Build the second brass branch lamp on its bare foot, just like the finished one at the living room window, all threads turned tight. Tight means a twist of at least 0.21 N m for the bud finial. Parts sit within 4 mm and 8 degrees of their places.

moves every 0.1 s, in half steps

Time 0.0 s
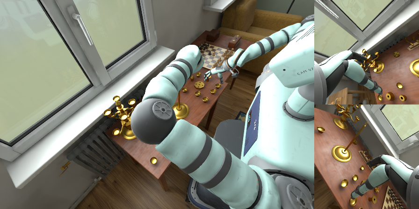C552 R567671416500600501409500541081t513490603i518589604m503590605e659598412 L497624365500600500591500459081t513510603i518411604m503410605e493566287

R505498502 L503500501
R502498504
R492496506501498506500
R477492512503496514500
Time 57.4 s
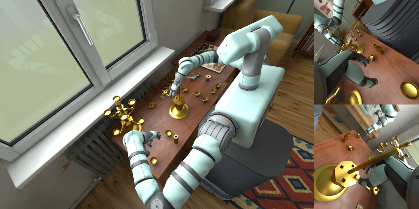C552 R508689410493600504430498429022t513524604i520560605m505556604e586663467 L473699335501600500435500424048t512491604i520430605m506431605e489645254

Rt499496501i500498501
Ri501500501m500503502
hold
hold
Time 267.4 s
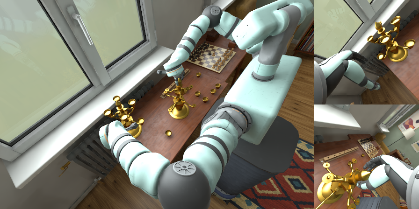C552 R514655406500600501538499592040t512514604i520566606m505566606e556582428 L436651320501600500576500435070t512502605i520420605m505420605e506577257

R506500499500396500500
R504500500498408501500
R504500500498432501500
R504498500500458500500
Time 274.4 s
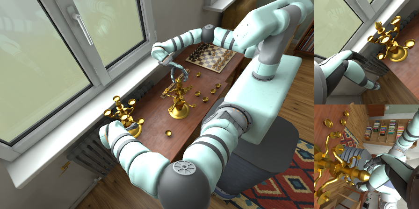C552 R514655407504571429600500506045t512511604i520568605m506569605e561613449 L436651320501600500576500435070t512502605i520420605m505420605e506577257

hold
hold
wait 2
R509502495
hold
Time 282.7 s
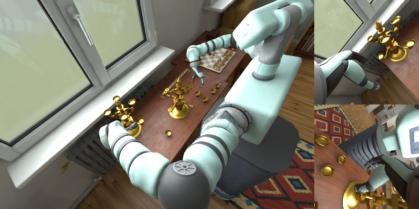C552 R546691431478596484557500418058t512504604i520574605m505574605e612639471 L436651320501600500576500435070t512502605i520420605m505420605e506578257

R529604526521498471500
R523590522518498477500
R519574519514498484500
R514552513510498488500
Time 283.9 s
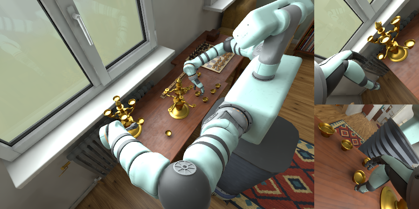C552 R552718439500600500558500419055t513506604i520573605m505574605e604646468 L436651320501600500576500435070t512502605i520420605m505420605e506577257

R504532498t500504500i500498500m500498500
R504526498t500499500m500499500
R504514498i500501500
hold
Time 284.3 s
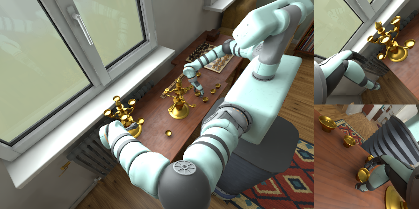C552 R552723438500600500558500419051t513508604i520571605m505572605e603649467 L436651320501600500576500435070t512502605i520420605m505420605e506577257

R504500500
hold
Rt500503500i500497500m500497500
Rt500505500i500495500m500495500
Rt500505500i500495500m500495500
Rt500505500i500495500m500495500
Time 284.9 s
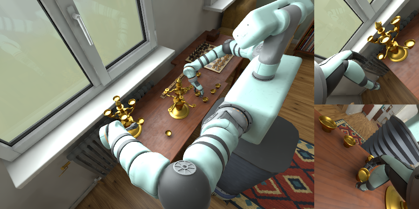C552 R553723439500600500558500419044t513511605i520567605m505568605e604649467 L436651320501600500576500435070t512502605i520420605m505420605e506577257

Rt500504500i500495500m500495500
Rt500504500i500495500m500495500
Rt500504500i500495500m500495500
Rt500504500i500495500m500495500
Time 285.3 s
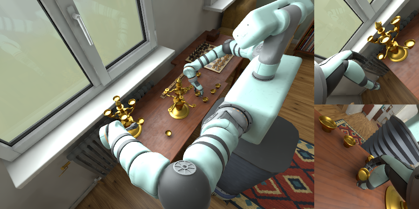C552 R553723439500600500558500419034t513515605i520561605m505562605e604649467 L436651320501600500576500435070t512502605i520420605m505420605e506577257

Rt500499500i500495500m500501500
Rt500503500i500499500m500499500
Rt500508499i500499500m500497499
Rt501512498i499497499m500495498
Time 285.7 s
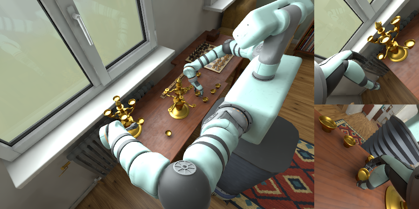C552 R553723439500600500558500419033t513515605i520560606m505562605e604649467 L436651320501600500576500435070t512502605i520420605m505420605e506577257

Rt501508499i499497499m500496499
Rt501509499i499495499m500495499
R504496498
R504482498t500509498
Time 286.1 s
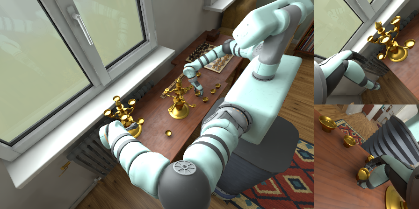C552 R553723438500600500558500419031t513517605i520560605m505561605e604649467 L436651320501600500576500435070t512502605i520420605m505420605e506577257

R503468501i500495499m500495499
R504466500500498500500
R504470500t501510498i499494499m500494498
R504482498t501511498i499494499
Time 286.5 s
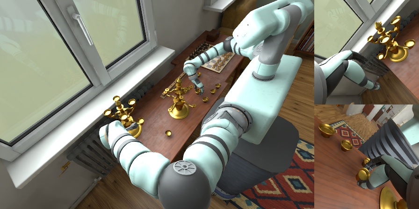C552 R553716439500600500559500419031t513517604i520560605m505561605e604645468 L436651320501600500576500435070t512502605i520420605m505420605e506577257

Rt501512498
hold
hold
R495478496
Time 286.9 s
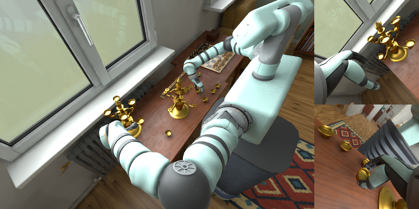C552 R552715438500600500559500419030t513517604i520560605m505560605e604645468 L436651320501600500576500435070t512502605i520420605m505420605e506577257

R486450491500498500500
R474422489
R466402486500498500500
R457392482500498500500
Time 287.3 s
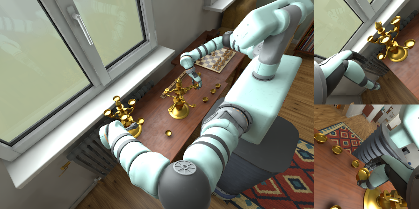C552 R545696436500600500560500420030t513517604i520560605m505560605e600637470 L436651320501600500576500435070t512502605i520420605m505420605e506577257

R451396476498498501500e435462488
R447422471498496501500
R445454468
R458484470498498501500
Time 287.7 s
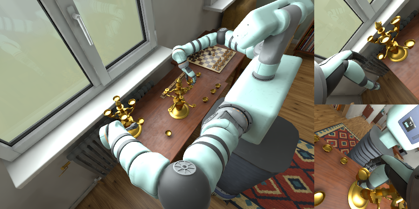C552 R533682430499600500562500421030t513517604i520560605m505560605e589630467 L436651320501600500576500435070t512502605i520420605m505420605e506577257

R476504479
R490506489
R500502496
hold
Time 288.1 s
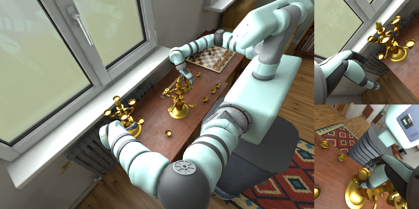C552 R530683428499600499562500422030t513517604i520560605m505560605e585631465 L436651320501600500576500435070t512502605i520420605m505420605e506577257

hold
hold
R506508499
R506516499502500499500
R506516499
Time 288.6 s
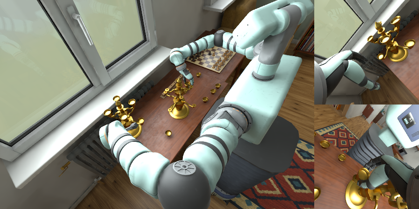C552 R530685428499600500562500422030t513517604i520560605m505560605e585632465 L436651320501600500576500435070t512502605i520420605m505420605e506577257

R506516499
R504514500
R504512498
hold
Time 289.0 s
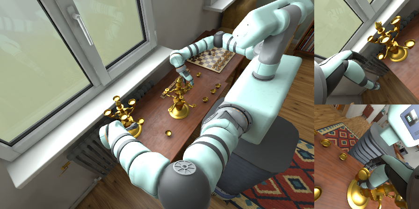C552 R530688428500600500562500421030t513517604i520559605m505560605e584633465 L436651320501600500576500435070t512502605i520420605m505420605e506577257

R504502498
hold
R506500499
Rt502510498i499493498m500496499
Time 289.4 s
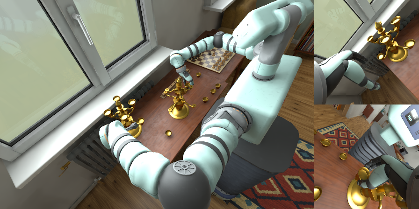C552 R530688428500600500562500422029t513518604i520559605m505559605e584633465 L436651320501600500576500435070t512502605i520420605m505420605e506577257

hold
hold
Rt500506499i499497500m500498500
Rt499500500i500500501m500501500
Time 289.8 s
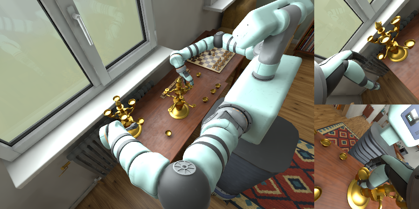C552 R530688428500600500562500422029t513517604i520559605m505559605e585633465 L436651320501600500576500435070t512502605i520420605m505420605e506577257

Rt500499500i500501500
Rt500499500i500502500m500502500
Rt500498500i500502500m500502500
Rt500498500i500503500m500503500
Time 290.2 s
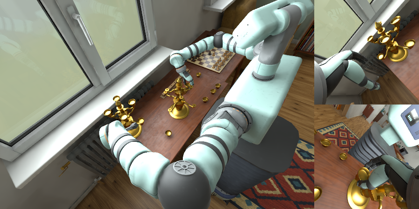C552 R530688428500600500562500421033t513515605i520561606m505561605e585633465 L436651320501600500576500435070t512502605i520420605m505420605e506577257

Rt500492500i500509500m500508500
Rt500491500i500510500m500510500
Rt500493500
Rt500497500
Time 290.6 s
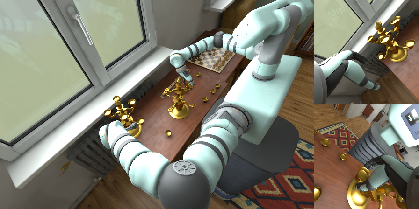C552 R530688428500600500562500422051t513507605i520571606m505570605e585633465 L436651320501600500576500435070t512502605i520420605m505420605e506577257

hold
hold
R504492498
R504480498
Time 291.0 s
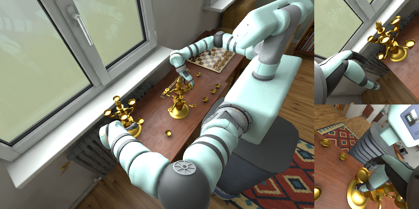C552 R530687427499600500562500422053t513506605i520572606m505572605e584633465 L436651320501600500576500435070t512502605i520420605m505420605e506577257

R504472500
R506474499
R506482499
R504492500
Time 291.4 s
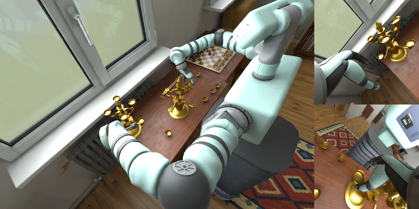C552 R530682428499600500562500421053t513506605i520572606m505572605e585630466 L436651320501600500576500435070t512502605i520420605m505420605e506577257

hold
hold
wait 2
R521490510500502500500t500498500i500503500m500503501
R539486523500506500500
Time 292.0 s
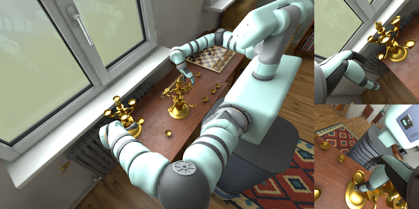C552 R532681428500600500562500421054t513506605i520573606m505572605e586630466 L436651320501600500576500435070t512502605i520420605m505420605e506577257

R550504549500510500500t500498500m500502500
R552532570500514500500
R533566573500518500500
R509590565500518500500
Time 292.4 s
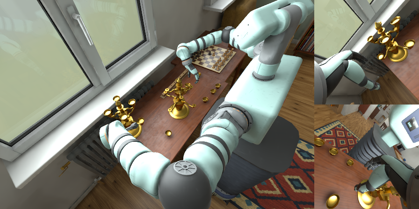C552 R540688441499600500553500415058t513504605i520575606m505574605e598631471 L436651320501600500576500435070t512502605i520420605m505420605e506577257

R486602552500518500500
R473602539500518500500
R467588524502516499500
R467568510503514501500
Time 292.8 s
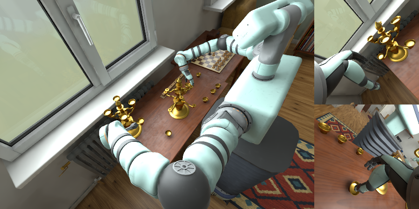C552 R535709451501600499541498409058t513504605i520575606m505574605e593641466 L436651320501600500576500435070t512502605i520420605m505420605e506577257

R473546500502512504500
R482528496501508502500
R493512495
R500504496501502502500
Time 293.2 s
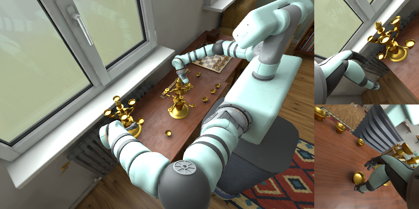C552 R530716451500600499536499407058t513504605i520575606m505574605e588646462 L436651320501600500576500435070t512502605i520420605m505420605e506577257

R504500498
hold
hold
hold
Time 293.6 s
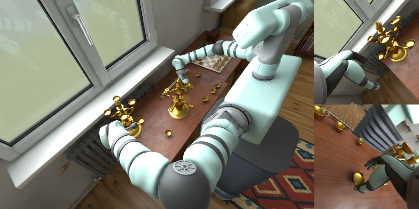C552 R530716451500600499535499406058t513504605i520575606m505574605e588646462 L436651320501600500576500435070t512502605i520420605m505420605e506577257

R503514496503500501500t500503500i500497500m500497500
R503526496t500504500i500499500m500498500
R505528497t500501500m500498500
R505524497t500501500
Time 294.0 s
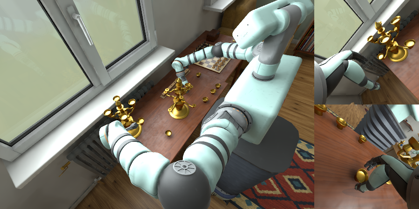C552 R529722451500600500535500406054t513507605i520574606m505572605e586648461 L436651320501600500576500435070t512502605i520420605m505420605e506577257

R505514497t500505500i500498500m500497500
Rt500500499i500501500m500499500
Rt500504500i500499500m500498500
Rt500498500i500499500m500501500
Rt500503500m500497500
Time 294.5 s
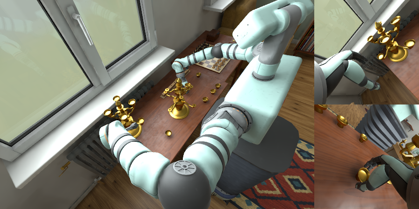C552 R529723451500600500535500406050t513509604i520572606m505571605e586649460 L436651320501600500576500435070t512502605i520420605m505420605e506577257

Rt500505500i500497500m500495500
Rt500505500i500497500
Rt500504500i500496500m500495500
Rt500504500i500496500m500495500
